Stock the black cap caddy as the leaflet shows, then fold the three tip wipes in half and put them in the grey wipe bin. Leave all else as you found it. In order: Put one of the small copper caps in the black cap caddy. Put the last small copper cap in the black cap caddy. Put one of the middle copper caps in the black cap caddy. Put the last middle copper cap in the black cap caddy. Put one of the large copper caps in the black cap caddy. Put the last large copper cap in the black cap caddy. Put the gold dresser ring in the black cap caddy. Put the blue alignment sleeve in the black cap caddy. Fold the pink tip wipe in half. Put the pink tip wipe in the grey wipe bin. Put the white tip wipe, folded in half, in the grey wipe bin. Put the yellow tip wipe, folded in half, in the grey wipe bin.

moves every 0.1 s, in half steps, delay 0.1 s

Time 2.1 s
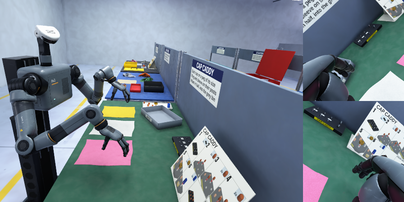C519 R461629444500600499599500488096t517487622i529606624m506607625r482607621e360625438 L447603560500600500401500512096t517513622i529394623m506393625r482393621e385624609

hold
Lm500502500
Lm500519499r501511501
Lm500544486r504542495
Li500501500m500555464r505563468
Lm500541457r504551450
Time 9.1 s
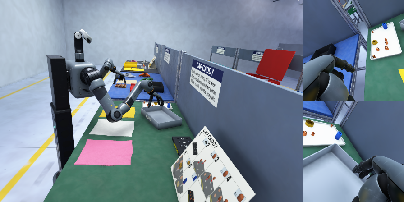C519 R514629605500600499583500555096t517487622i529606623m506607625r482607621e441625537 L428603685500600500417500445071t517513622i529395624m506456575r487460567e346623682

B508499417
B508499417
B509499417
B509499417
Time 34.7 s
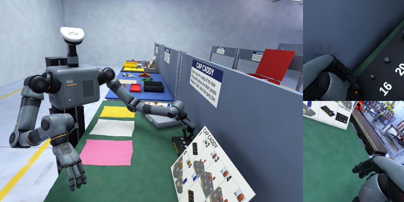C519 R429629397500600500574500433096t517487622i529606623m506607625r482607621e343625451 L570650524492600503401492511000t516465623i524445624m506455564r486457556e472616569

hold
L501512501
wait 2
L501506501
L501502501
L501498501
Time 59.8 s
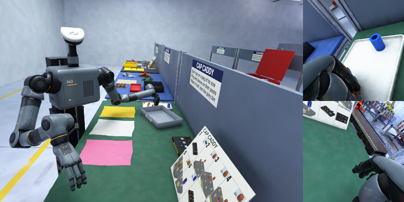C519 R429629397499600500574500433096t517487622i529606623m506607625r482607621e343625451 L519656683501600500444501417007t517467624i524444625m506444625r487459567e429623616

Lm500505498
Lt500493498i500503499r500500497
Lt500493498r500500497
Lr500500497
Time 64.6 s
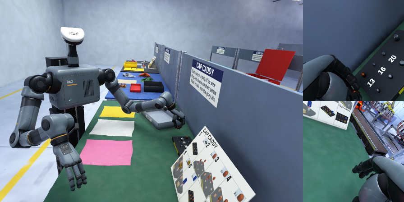C519 R429629397499600499574500433096t517487622i529606623m506607625r482607621e343625450 L553637528499600501401499511004t517464623i524443624m506444625r486458557e461624578

L500536477
L499524493
L497512500m500507496
hold
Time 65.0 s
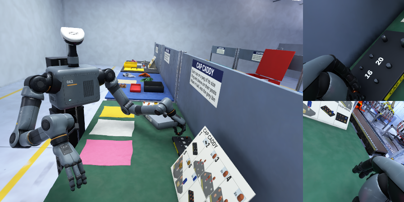C519 R429629397499600500574500433096t517487622i529606623m506607625r482607621e343625450 L553644522500600502401500514004t517464623i524443624m506444625r486458557e460625576

L500500500
hold
hold
L501504501497500500500
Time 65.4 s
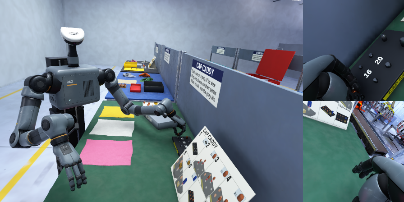C519 R429629397499600500574500433096t517487622i529606623m506607625r482607621e343625450 L553645522501600501401500514004t517464623i524443624m506445624r486458557e460625576

L501510501496500501500
L500514503494500503500
L500514503494500503500
L500510500
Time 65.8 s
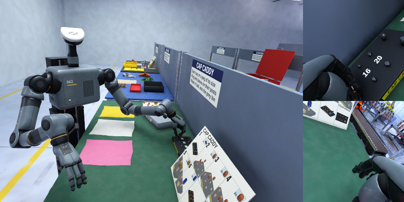C519 R429629397499600500574500433096t517487622i529606623m506607625r482607621e343625450 L553647522499600498401500514004t517464623i524443624m506445624r486458557e459626577

L499506499
L499506499
L500510500
L500512500
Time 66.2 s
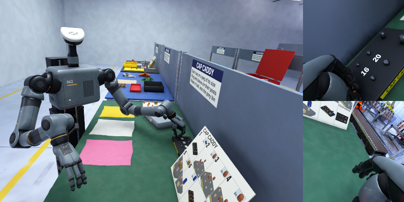C519 R429629397499600500574500433096t517487622i529606623m506607625r482607621e343625450 L553649522499600497401499514004t517464623i524443624m506445624r486458557e458626577

L500512500
L499510501
hold
L500506500
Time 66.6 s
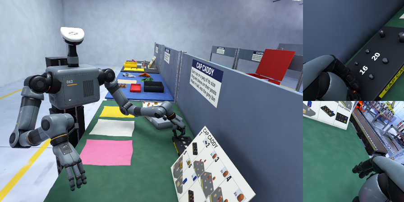C519 R429629397500600500574500433096t517487622i529606623m506607625r482607621e343625450 L553651522499600497401500514004t517464623i524444624m506445624r486458557e458627577

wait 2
L500504500
L500500500
L500498500
L500496500
hold
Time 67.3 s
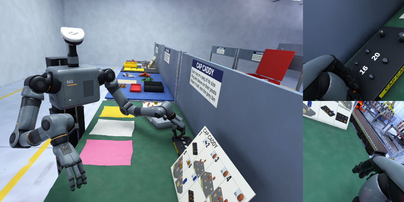C519 R429629397499600500574500433096t517487622i529606623m506607625r482607621e343625450 L553650522499600497401499514004t517464623i524444624m506445624r486458557e458627577

hold
hold
L500502500t499490497m500506498
L500504500
hold
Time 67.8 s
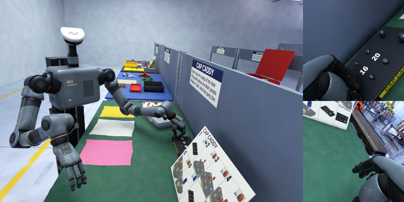C519 R429629397499600500574500433096t517487622i529606623m506607625r482607621e343625450 L553650522499600497401499514004t517464623i524444624m506444624r486458557e458626577

hold
Lt500495499i500502500m500504499
Lt501500500i500501500m500501500
Lt500501500i500499500m500499500
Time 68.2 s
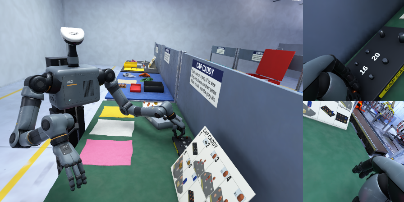C519 R429629397500600500574500433096t517487622i529606623m506607625r482607621e343625450 L553650522499600497401499514004t516464624i524443625m506444625r486458557e458627577

Lt500501500i500498500m500498500
Lt500502500i500497500m500497500
Lt500502500i500497500m500497500
Lt500508500i501492500m500490500r500501504
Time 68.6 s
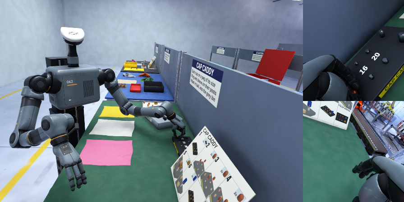C519 R429629397499600500574500433096t517487622i529606623m506607625r482607621e343625450 L553651522499600497401499514008t517467624i525442625m506442625r486458557e458627577

Li501492500r500501505
Lt500505500r500501505
Lr500501505
Lr500501505
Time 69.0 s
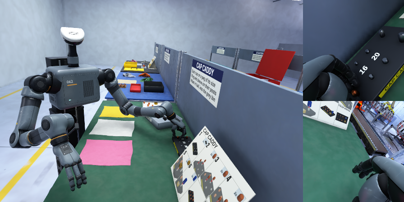C519 R429629397499600500574500433096t517487622i529606623m506607625r482607621e343625450 L553651522499600497401499514024t517474624i525433625m506433625r487459561e458627577

hold
hold
hold
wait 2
L500490500i500499500
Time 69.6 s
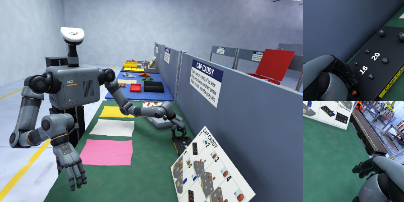C519 R429629397499600500574500433096t517487622i529606623m506607625r482607621e343625450 L553651522499600497401499514025t517474624i525433625m506432625r487460566e458627577

L500478503e509494506
L500460506500498500500
L497446514501494499500
L493446538503492497500
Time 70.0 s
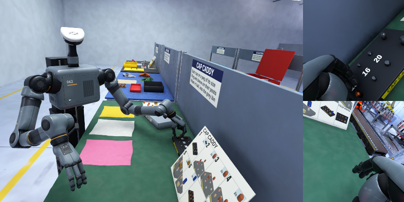C519 R429629397499600500574500433096t517487622i529606623m506607625r482607621e343625450 L553646523499600497401499514026t517474624i525432625m506432625r487460566e459626577

L489454562504490499500
L487468578503488500500
L488480583501484501500
L489486585501482501500
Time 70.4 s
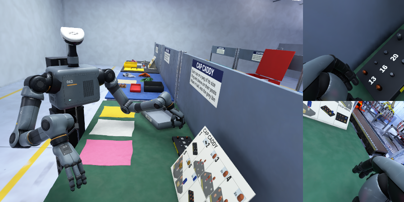C519 R429629397499600500574500433096t517487622i529606623m506607625r482607621e343625451 L551636535500600499400501506026t517474624i525432625m506432625r487460566e458626582

L492488585500480500500
L492490585500480500500
L492492585501480501500
L493492586503480500500
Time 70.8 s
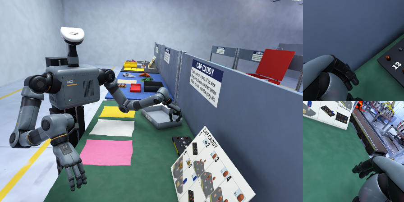C519 R429629397499600500574500433096t517487622i529606623m506607625r482607621e343625450 L549633554500600499400500491026t517474624i525432625m506432625r487460566e453627589

L492494588501480499500
L490494586500482500500e480498531
L492494585500482500500e483496531
L492496585500482500500
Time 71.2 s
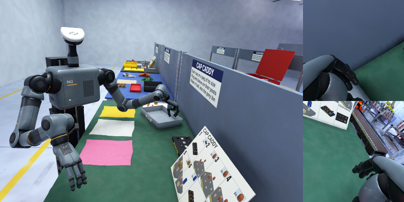C519 R429629397499600500574500433096t517487622i529606623m506607625r482607621e343625451 L547632573501600499403500477026t517474624i525432625m506432625r487460566e448627596

L490496586501482501500
L489496588501480501500
L488496586501480499500
L486498585501482499500
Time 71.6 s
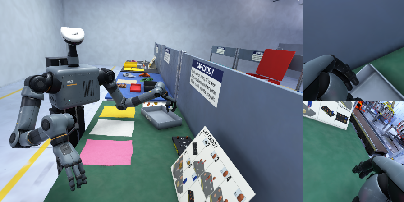C519 R429629397499600500574500433096t517487622i529606623m506607625r482607621e343625451 L544631593500600499407500463026t517474624i525432625m506432625r487460566e445627601

L485498583500482500500
L482500586501480501500
L479500583501478501500
L475500582500478500500
